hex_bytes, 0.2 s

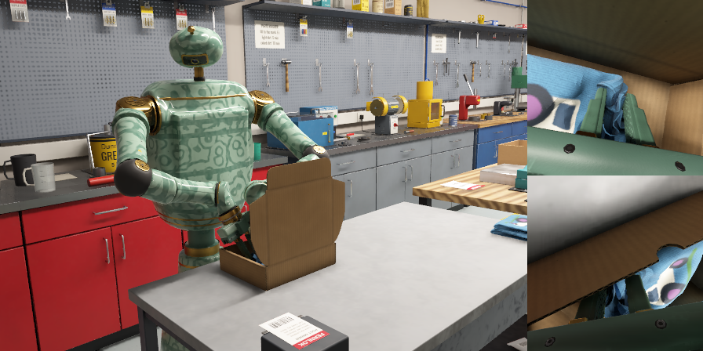R -47 494 1321, 47 88 -8, 72 -32 61, 22. L 29 490 1235, 27 85 -46, -75 -10 -65, 22. Base. Camera 525, -1 19 98, 100 4 0

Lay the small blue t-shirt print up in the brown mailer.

7F37B07EE85B7FE7D9CC98048508047B17FF7CDCD5800800800
